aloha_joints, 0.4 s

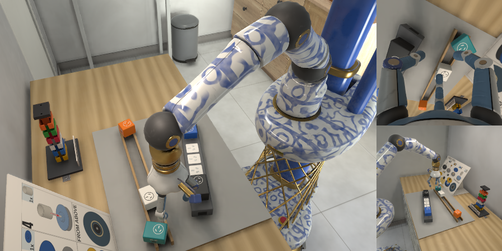R joints -5 45 -15 75 12 62 21, 616 -40 108, -1 0 -100, 84 -54 -1, 64, tips 0 -40 147, 34 20 146, -35 20 147. Torso joints 506. Base. Camera 870 264 768, -51 -49 -71, -69 72 0
[-0.081, 0.780, -0.256, 1.312, 0.206, 1.086, 0.369, 0.45, 0.000, -0.040, 0.147, 0.034, 0.020, 0.146, -0.035, 0.020, 0.147, 0.506, 0.000, 0.000, 0.000]

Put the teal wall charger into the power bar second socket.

[-0.085, 1.004, -0.315, 0.935, 0.281, 1.238, 0.739, 0.45, 0.000, -0.040, 0.147, 0.035, 0.020, 0.146, -0.034, 0.020, 0.147, 0.507, 0.000, 0.000, 0.000]
